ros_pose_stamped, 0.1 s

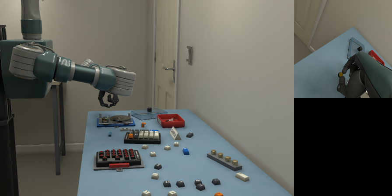R 350 232 893, 0 0 -100, 98 21 0, 2, tips 17 34 107, 19 56 108, 7 44 63, -10 42 57, -22 41 51. Base. Camera 297 -1285 1246, 15 97 -20, 99 -15 1
pose: {position: {x: 0.3504, y: 0.2317, z: 0.8933}, orientation: {x: 0.628, y: 0.778, z: 0.000, w: 0.003}}
gripper: {position: 0.0016}
thumb: {thumb_x: 0.0175, thumb_y: 0.0339, thumb_z: 0.1067}
index: {index_x: 0.0185, index_y: 0.0564, index_z: 0.1079}
middle: {middle_x: 0.0066, middle_y: 0.0445, middle_z: 0.0631}
ring: {ring_x: -0.0101, ring_y: 0.0422, ring_z: 0.0569}
little: {little_x: -0.0217, little_y: 0.0415, little_z: 0.0513}
base: {forward: 0.0000, left: 0.0000, turn_left: 0.000}

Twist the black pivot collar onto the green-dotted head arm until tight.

pose: {position: {x: 0.3467, y: 0.2086, z: 0.9070}, orientation: {x: 0.715, y: 0.699, z: 0.000, w: 0.002}}
gripper: {position: 0.0000}
thumb: {thumb_x: 0.0176, thumb_y: 0.0369, thumb_z: 0.1054}
index: {index_x: 0.0187, index_y: 0.0535, index_z: 0.1066}
middle: {middle_x: 0.0066, middle_y: 0.0445, middle_z: 0.0659}
ring: {ring_x: -0.0100, ring_y: 0.0425, ring_z: 0.0586}
little: {little_x: -0.0217, little_y: 0.0404, little_z: 0.0534}
